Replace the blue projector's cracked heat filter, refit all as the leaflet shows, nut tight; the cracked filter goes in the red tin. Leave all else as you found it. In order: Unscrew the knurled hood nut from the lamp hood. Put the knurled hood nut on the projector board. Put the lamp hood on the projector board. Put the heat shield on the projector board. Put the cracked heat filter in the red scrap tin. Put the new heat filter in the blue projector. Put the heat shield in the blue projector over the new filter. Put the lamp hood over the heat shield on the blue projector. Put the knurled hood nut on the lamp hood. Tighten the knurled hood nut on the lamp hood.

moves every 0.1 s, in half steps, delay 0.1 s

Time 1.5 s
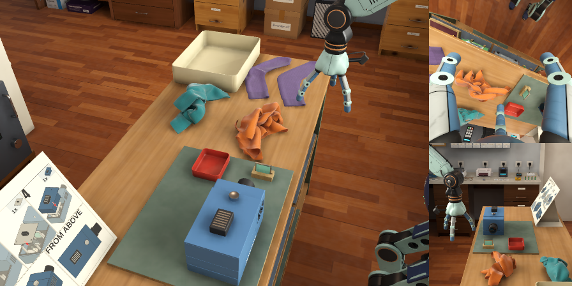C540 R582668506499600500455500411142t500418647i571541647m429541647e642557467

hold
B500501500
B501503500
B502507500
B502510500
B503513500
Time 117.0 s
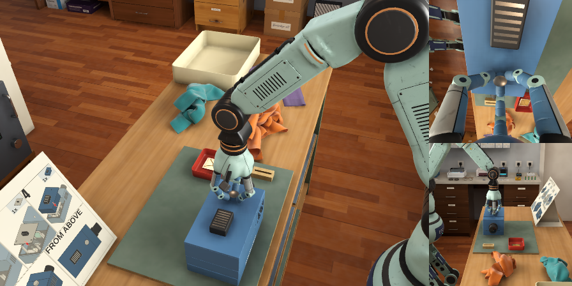C540 R509682421500600500437500578020t500481646i515509646m484509647e566562392

R500498500500612500500
R500498500500610500500
R500498498502612500500
R500498498502612500500
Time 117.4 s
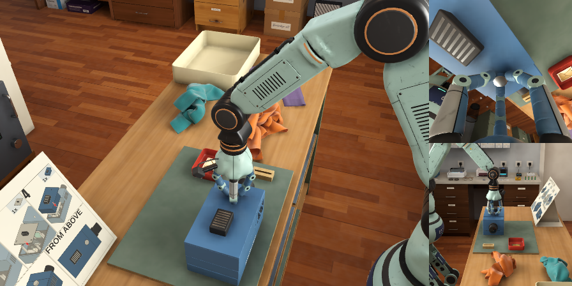C540 R509682421500600500516500599020t500482646i515509646m484509647e566562392

R500498500502610500500
R500498500500610500500m511491494
R500498498500610500500
R500498498502612500500
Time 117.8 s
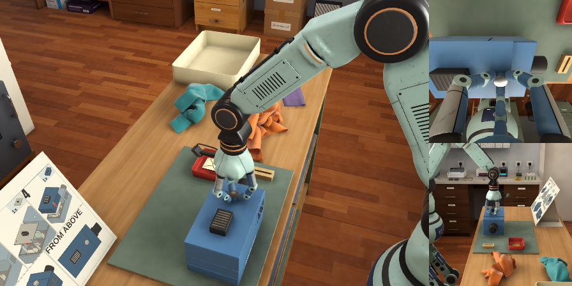C540 R509682421500600499584500554020t500482646i515509646m484509647e566562392

R500498498502610500500m512491493
R500498498502604500500
R500498500500566500500
R498498500500522500500
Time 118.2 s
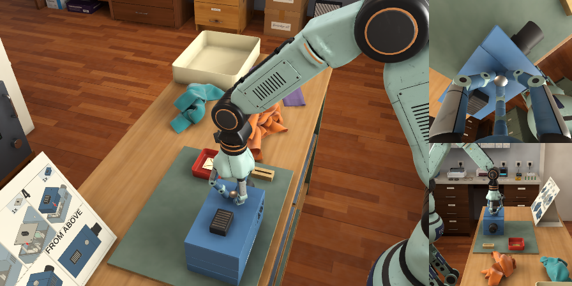C540 R509683421500600500598500480020t500482646i515510646m485509646e566562392

hold
hold
R500498498500496500500t499506498i491496496m509494495
R500498498500488500500t500502500i497499499m503498499
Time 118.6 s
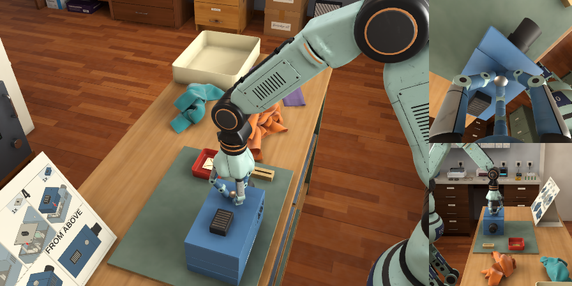C540 R509683421500600500597500477020t500482646i515510646m485509646e566562392

R500498500500466500500t500499500i501501500m499501500
R498498500500440500500t500497500i503501500m497502500
R500500500500416500500
R500500500498398500500
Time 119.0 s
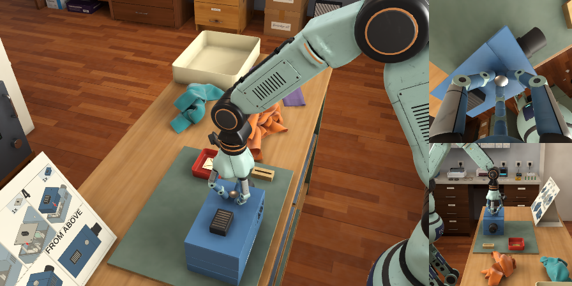C540 R508682421500600500600500509025t500480646i518512647m482510647e566562392

R500500500498390500500i501500500
R500500500500390500500i501501500m498501500
R500500500500392500500
R500500500498390500500
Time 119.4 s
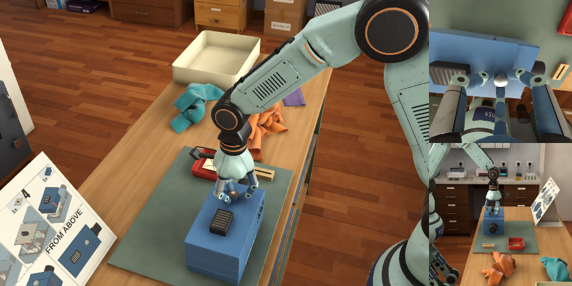C540 R508682421500600500561500579028t500479646i519511647m481511647e566562392

R500500500498390500500t500499500i501500500
R500500500500390500500
R500500500500388500500t500498500
R500500500500390500500
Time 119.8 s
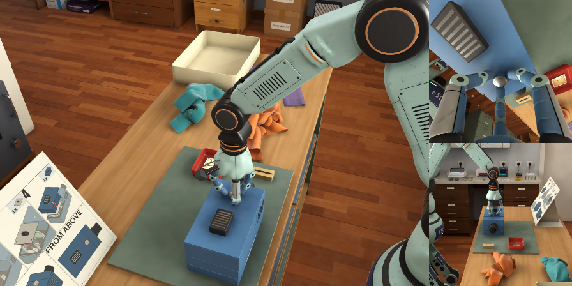C540 R508682421500600500482500598030t500478646i520512647m480512647e566562392

R500500500498390500500
R500500500498390498500
R500500500500392498500
R500500500500388500500
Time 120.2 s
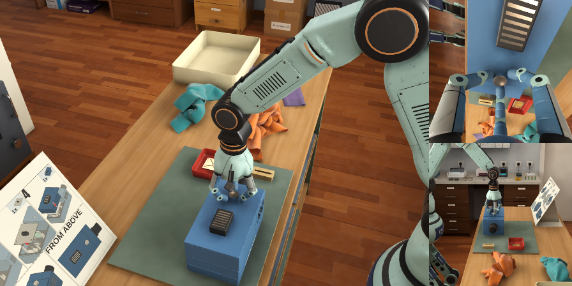C540 R508682421500600500415500553031t500477646i520512647m480512647e566562392

R500500500498390500500
R500500500498390500500t500500501
R500500500500390500500
R500500500500390500500
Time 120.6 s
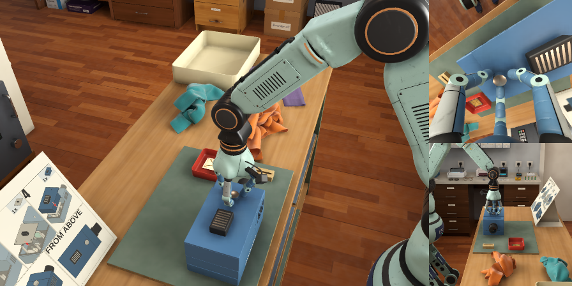C540 R508682421500600500404500473031t500476647i520512647m480512647e566562392

R500500500500388500500
R500500500500390500500
R500500500498390500500
R500500500498388500500
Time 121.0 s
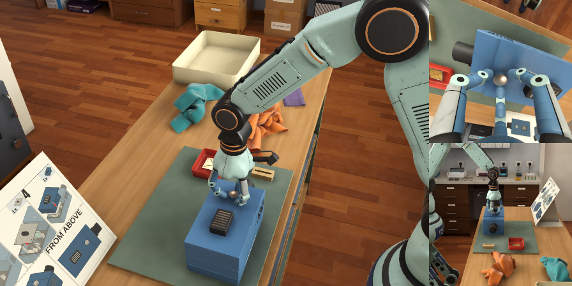C540 R508682421500600500456500410031t500476647i520512647m480512647e566562392

R500500500500390500500
R500500500500390500500t500506500i496497500m505498500
R500500500500390500500
R500500500500394500500t500506500i496497500m505497500
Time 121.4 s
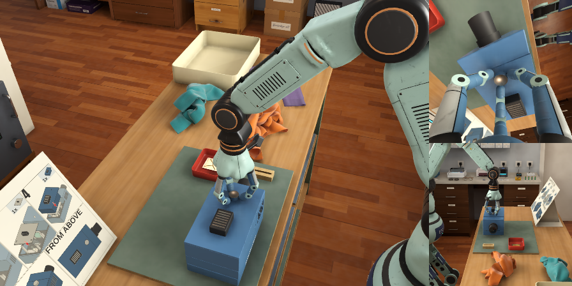C540 R508682421500600500537500407027t500479647i519511647m481511647e566562392

R500500500500422500500t500501500i500500499m505497500
R500500500500458500500t500501499i501500499m502498499
R500500500500524500500t500505497i494496497m505498497
R500500500500582500500t500509496i489493495m509497495
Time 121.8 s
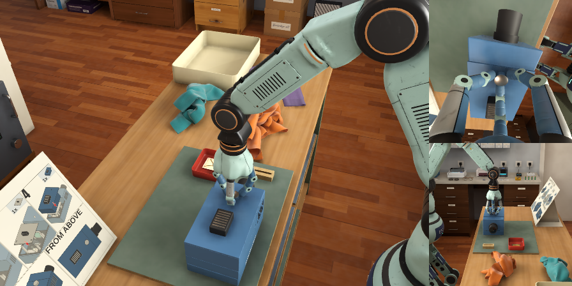C540 R508682421500600500573500432023t500481647i519511647m484508647e566562392

R500500500500606500500i488493495m510496495
R502500500500610500500t500509496i487494494m510495495
R502498500500610500500t500510496i486493494m510494495
R502498500502610500500m511494495
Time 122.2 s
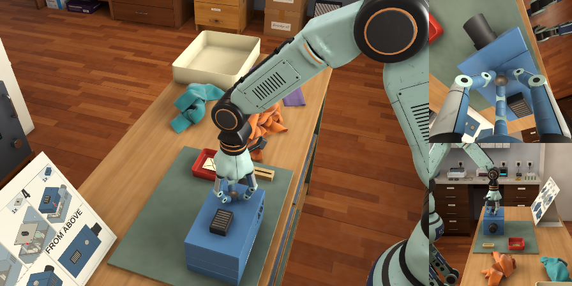C540 R508683421500600500504500400020t500483646i517509646m486509646e566562392

R502498498502612500500
R500498498500610500500
R500498498500612500500m512495494
R500498498500612500500
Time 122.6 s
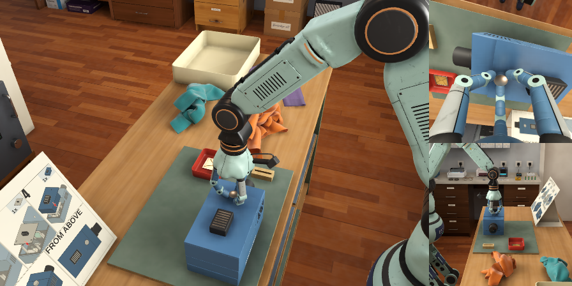C540 R508683421500600500428500430019t500482647i516509646m485508646e566562392

R500498498500610500500
R500498498500610500500
R500498498500610500500
R497498496500612500500
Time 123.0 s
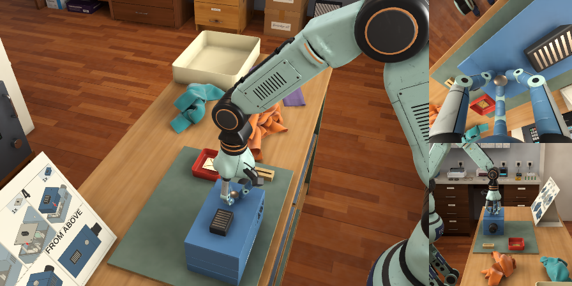C540 R509683421500600500400500506019t500482647i516509646m485508646e566562392

R497498496500612500500
R498498498502610500500
R498498498502610500500
R496498499502612502500
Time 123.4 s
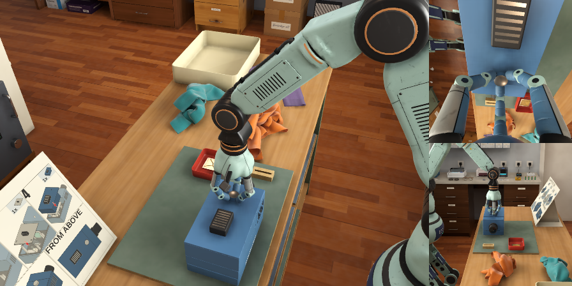C540 R509683421501600500437500578019t500483647i516509646m485508646e566562392

R496498499502612502500
R496498501500612502500
R496498501500610502500
R496498501502610500500i488492494m514495494
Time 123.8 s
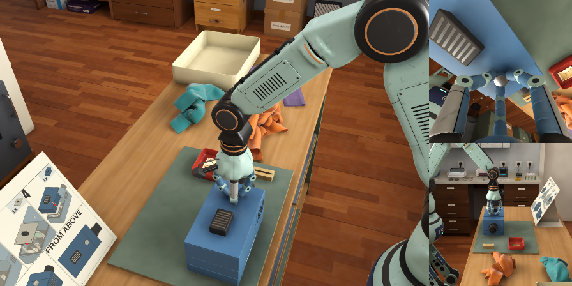C540 R509683421500600500516500599019t500483647i516510646m485508646e566562392

R498498500502612500500
R498498500502610502500
R498498502502610502500
R498498502500612500500
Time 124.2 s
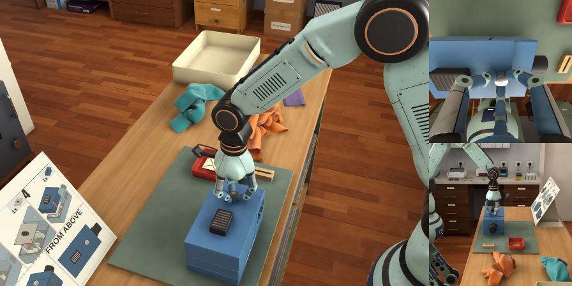C540 R509683421500600500584500554019t500483647i517509647m485509647e566562392

R498500502500612500500
R498500502502602500500
R500498502502564500500
R500498502500524500500
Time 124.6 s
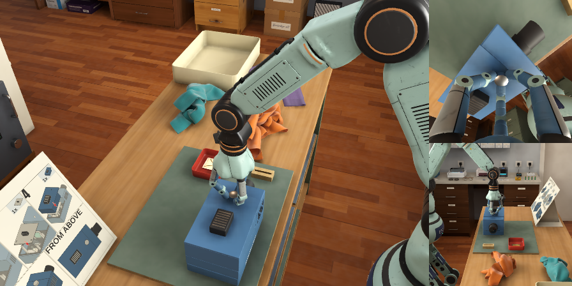C540 R508683421500600500598500481019t500483647i517509647m486509647e566562392

hold
hold
R500500502500494500500t500507497i490494495m510496495
R500500502500486500500t500502499i496498499m503499499
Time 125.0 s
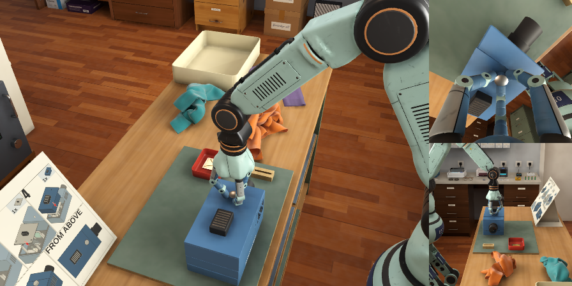C540 R508683421500600500597500476019t500483647i517509647m486509647e566562392

R500498502500464500500t500499500i501500500m499501500
R500500500500440500500t500497500i503501500m498502500
R500500500500416500500t500495500i505502500m497503500
R500500500500398500500t500495499i505502499m496503499
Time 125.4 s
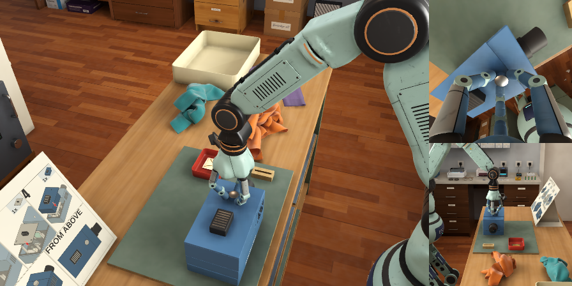C540 R508683421500600500600500509024t500481647i518511647m482510647e566562392

R500500500500390500500t500496500i502501500
R500500500498388500500m498501500
R500500500498388500500i499500500
R500500500500390500500
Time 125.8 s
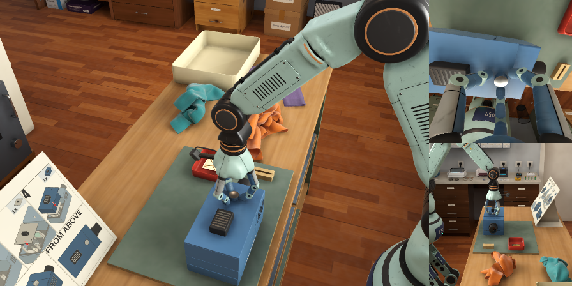C540 R508683421500600500561500579032t500476647i521512647m479512646e566562392

R500500500500390500500
R500500500500390500500
R500500500498388500500
R500500500498390498500
